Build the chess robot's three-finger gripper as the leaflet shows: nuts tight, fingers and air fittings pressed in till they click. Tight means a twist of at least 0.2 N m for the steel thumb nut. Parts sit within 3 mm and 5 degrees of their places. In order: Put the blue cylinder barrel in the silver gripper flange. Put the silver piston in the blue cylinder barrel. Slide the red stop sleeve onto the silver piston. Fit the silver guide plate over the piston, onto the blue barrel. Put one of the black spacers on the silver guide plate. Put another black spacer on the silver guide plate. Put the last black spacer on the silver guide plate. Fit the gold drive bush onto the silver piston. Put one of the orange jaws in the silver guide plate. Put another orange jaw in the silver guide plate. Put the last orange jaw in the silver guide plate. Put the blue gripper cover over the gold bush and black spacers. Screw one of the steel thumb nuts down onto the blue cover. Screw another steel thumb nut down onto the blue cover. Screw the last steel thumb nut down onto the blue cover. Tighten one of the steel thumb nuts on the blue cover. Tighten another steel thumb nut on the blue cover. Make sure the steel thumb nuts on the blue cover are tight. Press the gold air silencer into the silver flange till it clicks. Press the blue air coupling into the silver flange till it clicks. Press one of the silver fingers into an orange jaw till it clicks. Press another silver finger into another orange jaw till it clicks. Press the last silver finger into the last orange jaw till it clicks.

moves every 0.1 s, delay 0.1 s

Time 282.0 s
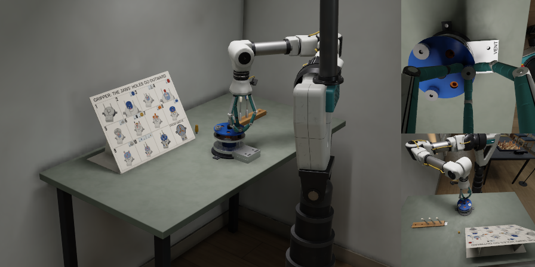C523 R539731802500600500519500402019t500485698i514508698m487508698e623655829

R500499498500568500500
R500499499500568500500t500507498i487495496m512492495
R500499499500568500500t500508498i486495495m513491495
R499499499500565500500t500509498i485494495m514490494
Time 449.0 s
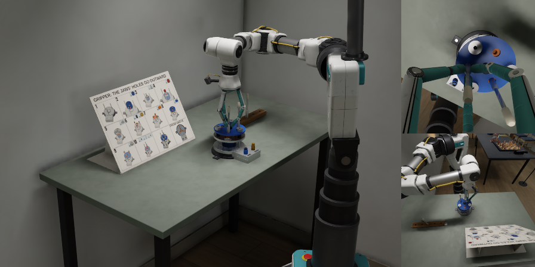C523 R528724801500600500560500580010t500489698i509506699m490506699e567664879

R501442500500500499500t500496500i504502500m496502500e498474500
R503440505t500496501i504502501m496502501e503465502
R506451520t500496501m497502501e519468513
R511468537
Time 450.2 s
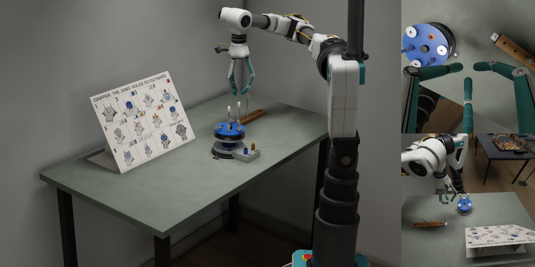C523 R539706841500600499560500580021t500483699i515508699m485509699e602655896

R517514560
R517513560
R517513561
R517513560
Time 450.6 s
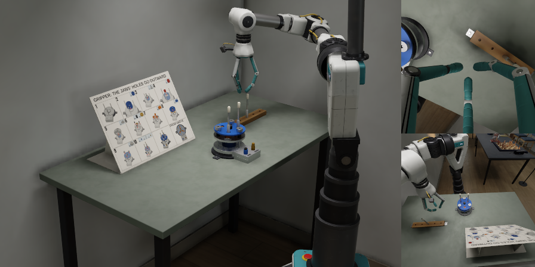C523 R545711862501600499560500580021t500483699i515508699m485509699e622656898

R516514559
R515514555
R513515544
R510515532
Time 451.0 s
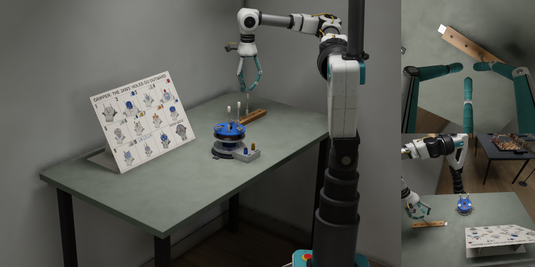C523 R550717882501600499560500580021t500483699i515508699m485509699e636655897

R506510518
hold
R501500501
hold
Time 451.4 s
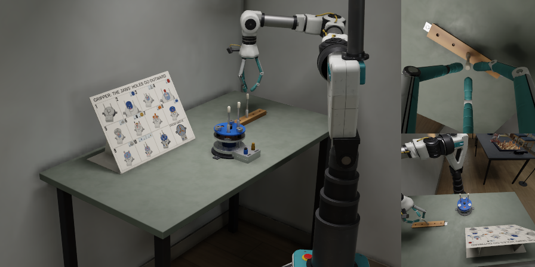C523 R552720888500600500560500580021t500483699i515508699m485509699e641654897

hold
R501510498
R501523498
R501535499e502503500
R501540499e502506501
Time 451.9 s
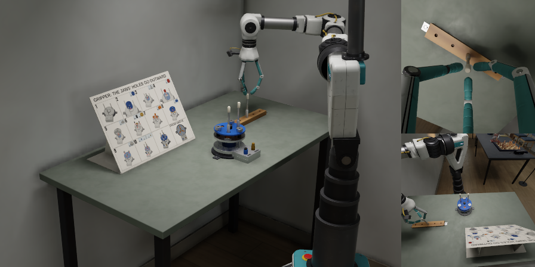C523 R552725888501600500560500580021t500483699i515508699m485509699e641654897

R501542499500500501500e500503499
R501541499e499503501
R501537499
R500529499
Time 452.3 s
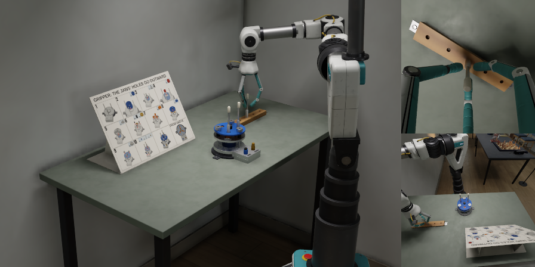C523 R552740888500600500560500580021t500483699i515508699m485509699e640655897

R501518499
hold
R501501498
hold
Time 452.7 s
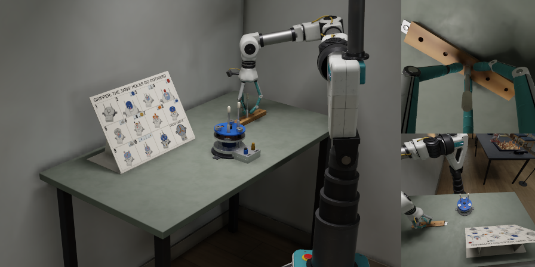C523 R552746889500600500560500580021t500483699i515508699m485509699e640656897

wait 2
Rt500504500i496498500m504498500
hold
Rt500504500i496498500m504498500
Rt500504500i496498500m504497500
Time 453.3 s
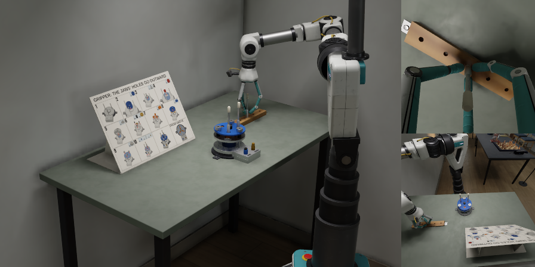C523 R552746888500600500560500580015t500486699i512507699m488507699e640656897

Rt500504500i496498500
Rt500504500i496497500m500499500
Rt500502499i496497498m504497498
Rt500506497i491495496m510494496
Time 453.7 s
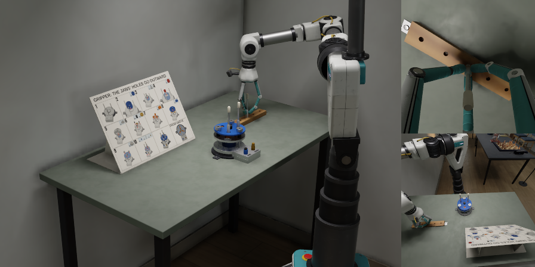C523 R552746888500600500560500580010t500489700i509506700m490506700e640656897

R501494499t500505498i493496497m509495497
R501485498i494497497m507496497
R499472494
R496460488500499500500
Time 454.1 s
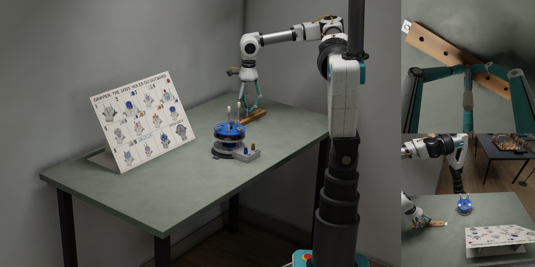C523 R552745888500600500560500580008t500489699i509505699m491505699e640656897

R492456477500497500500
R487459464500495500500
R483467452500493499500
R480476445500491499500
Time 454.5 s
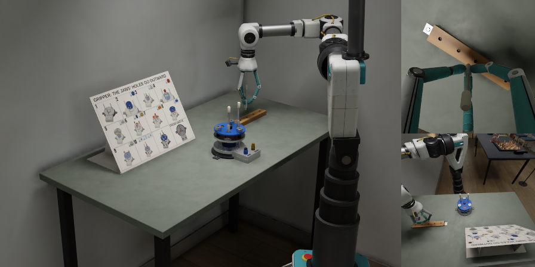C523 R550732882499600500558501581008t500489699i509505699m491506699e638655897

R479482442500490499500
R478485441500489500500
R478486440500489500500
R478486440500489500500
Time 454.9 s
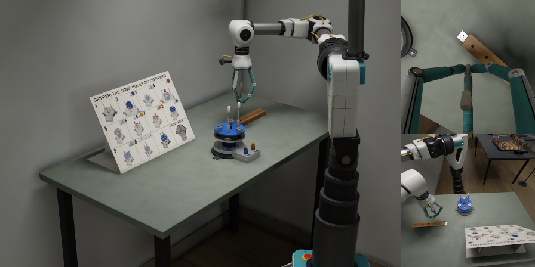C523 R542725863500600500549500587008t500489699i509505699m491506699e623657898

R479487440500489500500
R479487440500489500500e445500489
R479487441499489500500
R478486440499489500500
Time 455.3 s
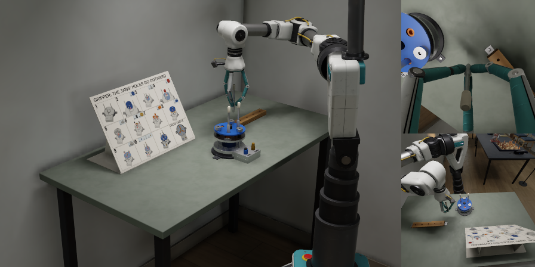C523 R534721843500600500537500593008t500489699i509505699m491506699e604659896

R479490442499490500500
R480496444500491501500
R484504454500493501500
R490512467
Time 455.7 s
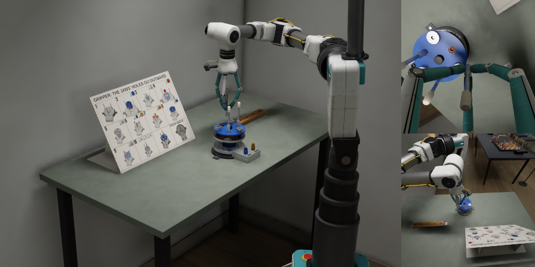C523 R526718824501600500525500597008t500489699i509505699m491506699e583658889

R495515482
hold
R500504497
hold
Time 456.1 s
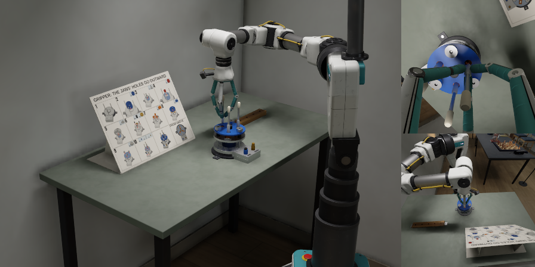C523 R523722816500600500522500598008t500489699i509505699m491506699e576660885

hold
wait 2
R501499499
R502500499
R502502499
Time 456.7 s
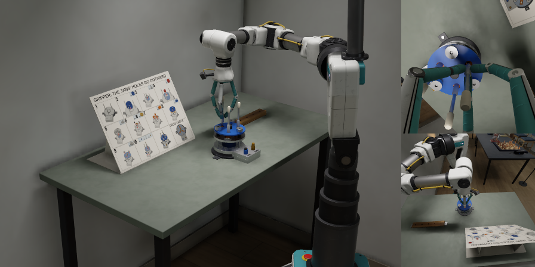C523 R523722815500600500522500598008t500489699i509505699m491506699e576661885

R502504499
R501505499
R501505499
R501505499
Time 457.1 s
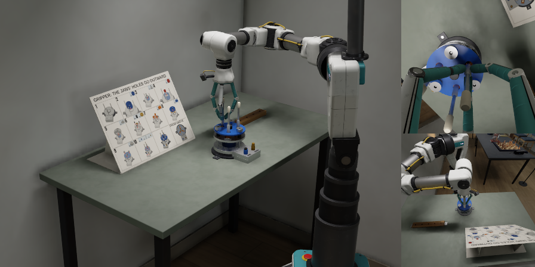C523 R523724815500600500522500598008t500489699i509505699m491506699e576661885

R501505499
R501504499t500505498i495496498
R500502499
hold
